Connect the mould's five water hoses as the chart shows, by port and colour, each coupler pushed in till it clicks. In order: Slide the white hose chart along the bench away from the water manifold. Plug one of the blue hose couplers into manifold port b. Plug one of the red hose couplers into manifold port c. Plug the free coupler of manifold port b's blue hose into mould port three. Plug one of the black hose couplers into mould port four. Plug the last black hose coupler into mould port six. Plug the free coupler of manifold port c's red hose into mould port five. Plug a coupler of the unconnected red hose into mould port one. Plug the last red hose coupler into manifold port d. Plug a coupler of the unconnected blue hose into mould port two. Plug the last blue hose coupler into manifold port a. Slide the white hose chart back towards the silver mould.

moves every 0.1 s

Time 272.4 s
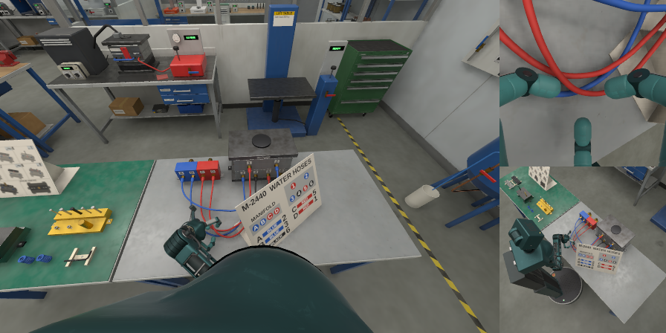C551 R462688312551580531580468450047t500468637i527516636m472516637e499650247

R500497499
R500498500500500500500
hold
hold
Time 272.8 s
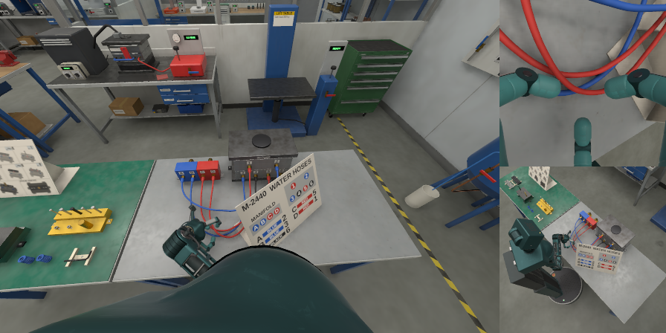C551 R462687312552580531580468449047t500468637i527516636m472516637e499650247

R503488499502502496500
R506474498503503493500
R508463498504504491500
R512456497505504489500
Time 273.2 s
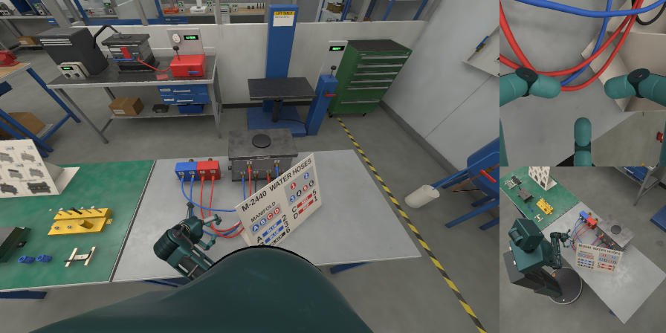C551 R466675311561572532574462444047t500468637i527516636m472516637e496650249

R516453496505503488500
R521452494506502488500
R528452490508502488500
R534454486509502488500t500502500i498499500m503499500
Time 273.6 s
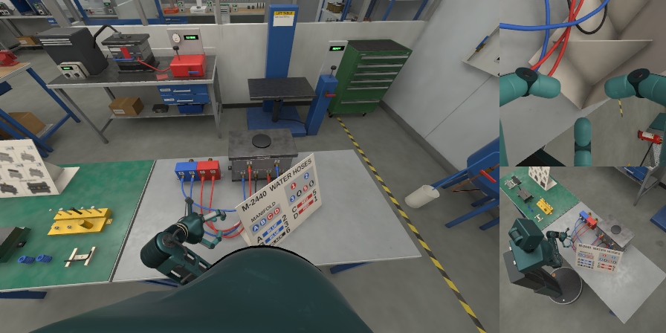C551 R476653307573558537566457438047t500468637i527516636m472516637e494650250

R539464489508503489500t500504500i496498500m504497500
R541476496505504490500m504497500
R541494505500506494500t500506500i496498500m504497500
R537510511497507497500t500505500i496498500m504497500
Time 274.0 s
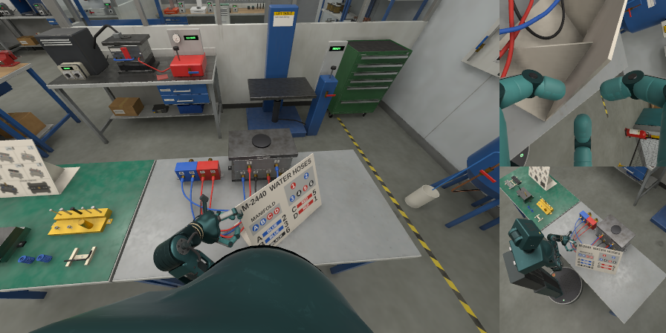C551 R494646307581548534557453432036t500474637i523513636m477513637e500650247

R529515511498505499500t500504500i496498500m504497500
R521512508500503499500t500503500i496498500m504497500
R512507505t500503500i496498500m504497500
R506504503500500500500t500503500i496498500m504497500
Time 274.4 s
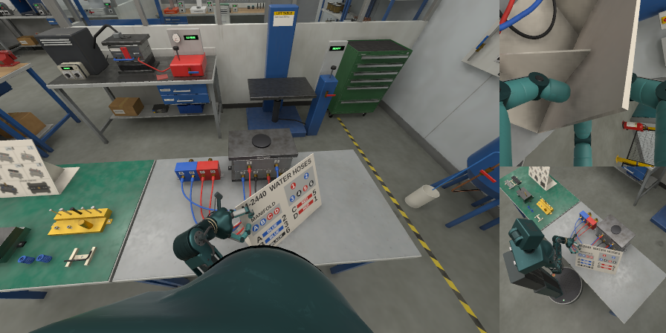C551 R502651310583548530553452430026t500478637i518511636m482510637e505650243

Rt500504500i496498501m505497500
Rt500504500i496498501m505497500
Rt500504500i496498500m505497500
Rt500504500i495497500m505497500
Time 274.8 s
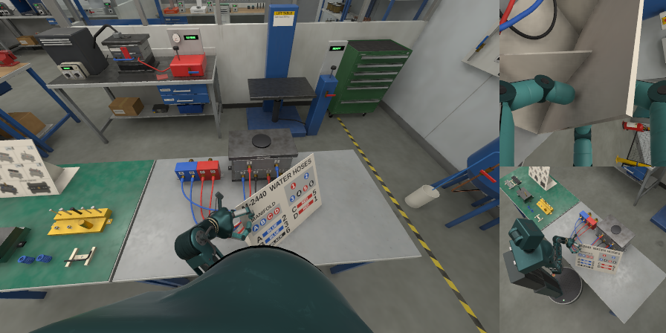C551 R502651310583548530553452430015t500483637i514508637m488507637e505650243

Rt500505500i495497500m505497500
Rt500505500i495497500m505497500
Rt500505499i495497499m505497499
Rt500500499i495497499m505497499
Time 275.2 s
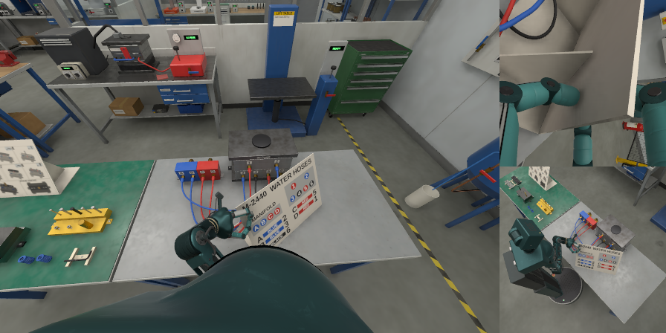C551 R502651310583548530553452430004t500487637i508505637m492504637e505650243

Ri495497500
R500500500t500505497i495497496m506497495
Rt500513492i487493487m514492486
Rt500518486i480489477m521488476
Rt500519485i479488477m523487475
Ri479488477
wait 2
